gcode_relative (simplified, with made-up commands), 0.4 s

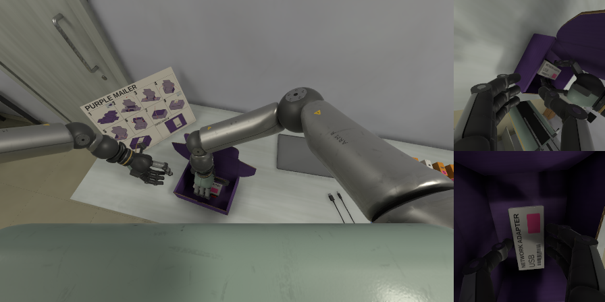R 376 85 53, -3 1 -100, -95 32 3, 56, tips 0 -38 145, 23 36 147, 0 36 146, -23 36 146. L 391 252 134, -8 -58 -81, 16 -81 56, 30, tips 0 25 145, 23 -23 147, 0 -23 147, -23 -23 146. Base. Head 0 60. Camera 122 3 802, 50 0 -87, 0 -100 0

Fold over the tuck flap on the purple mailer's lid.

T1 G91 G1 X-0.2 Y-0.2 Z37.4 A0.0 B0.0 C0.0 S60.0
T1 M100 (thumb) 0.0 -1.5 0.0
T1 M100 (index) 0.0 2.5 -0.1
T1 M100 (middle) 0.0 2.0 -0.1
T1 M100 (ring) 0.0 2.1 0.0
T2 G91 G1 X0.0 Y0.0 Z0.0 A0.0 B0.0 C0.0 S30.1
